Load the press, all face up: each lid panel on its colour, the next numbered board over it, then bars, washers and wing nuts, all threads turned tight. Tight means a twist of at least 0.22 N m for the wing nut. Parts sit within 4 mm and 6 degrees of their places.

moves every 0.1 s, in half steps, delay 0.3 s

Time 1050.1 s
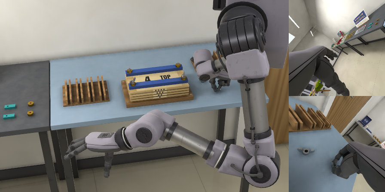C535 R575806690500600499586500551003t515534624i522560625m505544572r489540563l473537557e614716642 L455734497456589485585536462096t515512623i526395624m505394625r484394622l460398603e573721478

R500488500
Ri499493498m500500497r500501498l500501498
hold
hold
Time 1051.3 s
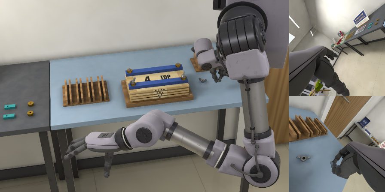C535 R575793690500600499586500551003t515534624i522560625m505545565r488542558l472539552e621710648 L455734497456589485585536462096t515512623i526395624m505394625r484394622l460398603e573721478

B501499500
B507493500
B517483501
B527473502
B532468502
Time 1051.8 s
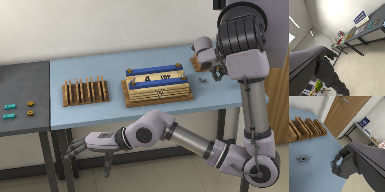C535 R575792690500600499586500551003t515534624i522560625m505545565r488542558l472539552e621709649 L455734497456589485585536462096t515512623i526395624m505394625r484394622l460398603e573721478

B530470501
B522479501
B509491500
hold
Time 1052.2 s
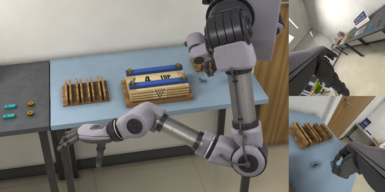C535 R567792702500600500586500551003t515534624i522560625m505545565r488542558l472539552e613709661 L447734509456589485585536462096t515512623i526395624m505394625r484394622l460398603e565721490

hold
hold
hold
hold
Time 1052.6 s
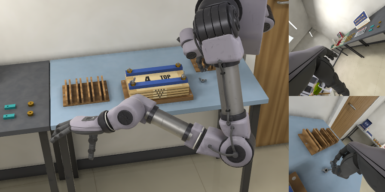C535 R562792708500600499586500551003t515534624i522560625m505545565r488542558l472539552e608709668 L443734515456589485585536462096t515512623i526395624m505394625r484394622l460398603e560721497

hold
R484488499497488500500
R466474495496474501500
R445456491496458501500
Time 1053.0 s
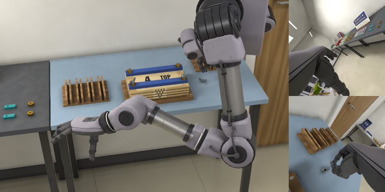C535 R562792708500600499586500551003t515534624i522560625m505545565r488542558l472539552e609709667 L443734515456589485585536462096t515512623i526395624m505394625r484394622l460398603e561721496

R428444488493444501500
R418442490492438503500
R414444491492434503500
R412454492493434504500
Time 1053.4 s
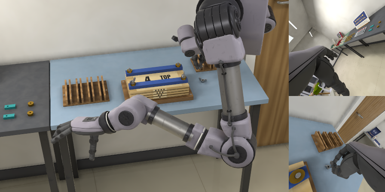C535 R555787707500600497574502567003t515534624i522560625m505545565r488542558l472539552e609710666 L443734515456589485585536462096t515512623i526395624m505394625r484394622l460398603e561721496

R407464495494434506500
R402474497497432506500
R401484498499434507500
R397492497499432507500
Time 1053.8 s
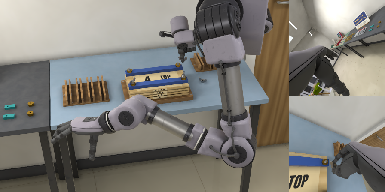C535 R534774704501600490528509596003t515534624i522560625m505545565r488542558l472539552e606711666 L443734515456589485585536462096t515512623i526395624m505394625r484394622l460398603e561721496

R394496497503434506500
R391498494504434507500
R387502490506434508500
R388510488507436507500
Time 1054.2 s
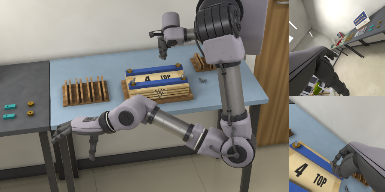C535 R512771704503600490478510597003t515534624i522560625m505545565r488542558l472539552e598715666 L443734515456589485585536462096t515512623i526395624m505394625r484394622l460398603e561721497

R392516487509442506500
R409516487507454504500
R442512491504470504500
R474508495
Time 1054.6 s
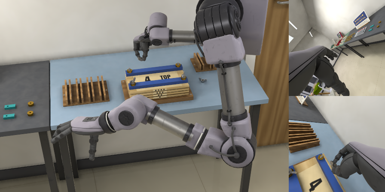C535 R490771702502600496439505579003t515534624i522560625m505545565r488542558l472539552e584721663 L443734515456589485585536462096t515512623i526395624m505394625r484394622l460398603e561721497

R493504499
R499502499500500500500
R500500500
hold
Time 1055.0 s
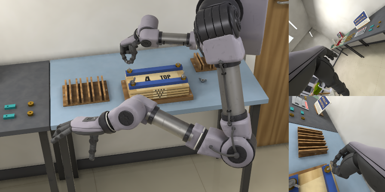C535 R476774700500600500421500561003t515534624i522560625m505545565r488542558l472539552e573724660 L443734515456589485585536462096t515512623i526395624m505394625r484394622l460398603e561721497

R500502500
R501510496
R504518493
R504522496
R501522499
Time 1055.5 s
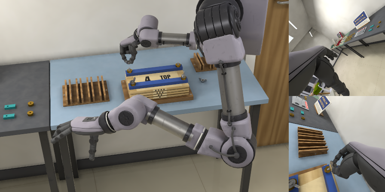C535 R476774700500600500421500561003t515534624i522560625m505545565r488542558l472539552e573724660 L443734515456589485585536462096t515512623i526395624m505394625r484394622l460398603e561721496

R499518501
R499514504
R499512504
R500512500
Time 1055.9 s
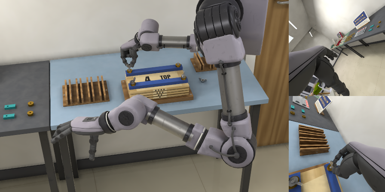C535 R477778699500600500421500561003t515534624i522560625m505545565r488542558l472539552e573725658 L443734515456589485585536462096t515512623i526395624m505394625r484394622l460398603e561721496

R500508497
Rt502506499i499492498
hold
hold
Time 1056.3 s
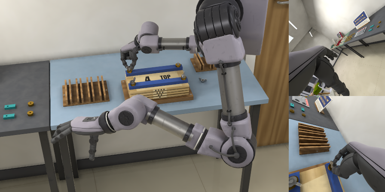C535 R476781700500600500421500561003t515534624i522560625m505545565r488542558l472539552e572725658 L443734515456589485585536462096t515512623i526395624m505394625r484394622l460398603e561721496

R500500500t502505499i500494498
R501498501t501502499i500498499
R504496501500498500500t500500499i500501500
R507496504500496500500t500499500
R511496506500494500500i500500499
R517498508500492500500t500498500i500500499
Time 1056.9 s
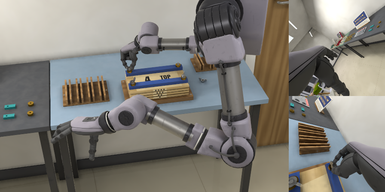C535 R476781700500600500421500561004t515534625i522560626m505545565r488542558l472539552e572725658 L443734515456589485585536462096t515512623i526395624m505394625r484394622l460398603e561721496

R524500510500488500500t500497500i500501499
R530500510500486500500t500493500i501504500m500499503r500499502l500499502
R534500500500484500500t500490500i501508499m500499505r500499505l500499504
R537502491500484500500t500489500i501510499m500499507r500498506l500499505
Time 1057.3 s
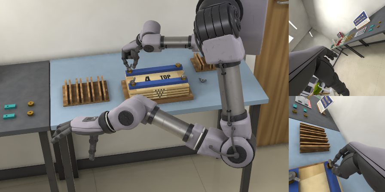C535 R478780701500600500418500558007t515532624i522564626m505545565r488542558l472539552e575724660 L443734515456589485585536462096t515512623i526395624m505394625r484394622l460398603e561721496

R531502483500484500500t500493500m500500506r500499505l500499505
R521500476499484499500m500500504r500499504
R503498472497482500500i500497500
R490498470499482501500i499494500m500500501l500500501
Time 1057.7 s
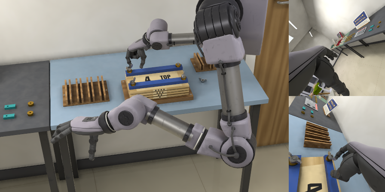C535 R484780702500600501413500549019t515525624i523574626m505544568r488541561l473538555e584721665 L443734515456589485585536462096t515512623i526395624m505394625r484394622l460398603e561721496

R480498475500484500500i499494500m500500501
R472500480500484500500
R465500493499482501500i500499500
R465500505499482501500
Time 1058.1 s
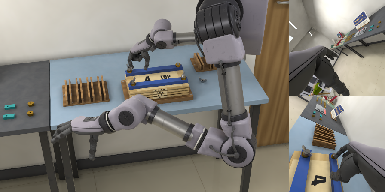C535 R487780697500600500407500536026t515519624i523578625m505543573r489540566l473537559e587720664 L443734515456589485585536462096t515512623i526395624m505394625r484394622l460398603e561721496

R469498520500482500500i500503501
R478500531500484500500i500504501
R493500538500484500500
R506502537500484500500i500504501
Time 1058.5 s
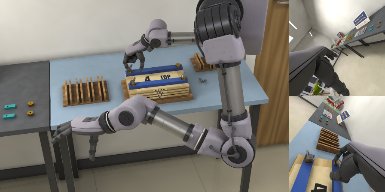C535 R481780695499600500403499524022t515519624i523571625m505543574r489540566l473537559e581721665 L443734515456589485585536462096t515512623i526395624m505394625r484394622l460398603e561721496

R516502532500484500500
R522502529500484500500i500501500
R530502521500484500500
R533502510501484499500i500497499
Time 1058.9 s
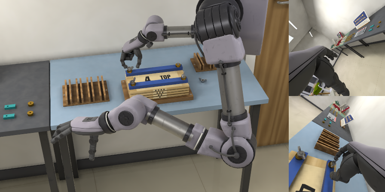C535 R478780701499600500401500512024t515520624i523574626m505543574r489540566l473537559e578718673 L443734515456589485585536462096t515512623i526395624m505394625r484394622l460398603e561721496

R531500497501484499500i499495499
R525500483500484500500i499493499
R515500476500482500500i499492499
R504500470499482499500i499493499
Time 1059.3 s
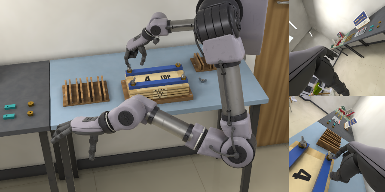C535 R484781706499600500400499499027t515520624i523579626m505543574r489540566l473537559e582713681 L443734515456589485585536462096t515512623i526395624m505394625r484394622l460398603e561721496

R493500468499482499500i499495500
R484500470499482499500i500499500
R473502476499482501500i500502501
R465502488500484500500i500504501
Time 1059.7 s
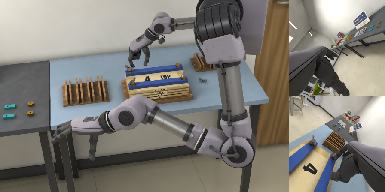C535 R487780703499600501401499488024t515519624i523573625m505543574r489540566l473537559e585712682 L443734515456589485585536462096t515512623i526395624m505394625r484394622l460398603e561721496

R463500506500484500500i500506501
R468500524500484500500i500506501
R482500536500484500500i500506501
R495502537500484500500i500505501
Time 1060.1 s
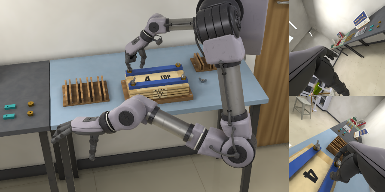C535 R482781697499600500404499474021t515520624i522569625m505543574r489540566l473537559e579715680 L443734515456589485585536462096t515512623i526395624m505394625r484394622l460398603e561721497

R503502537500484500500i500504500
R509502537501484499500
R519500530501484499500i500499499
R526500520500484500500i499496499
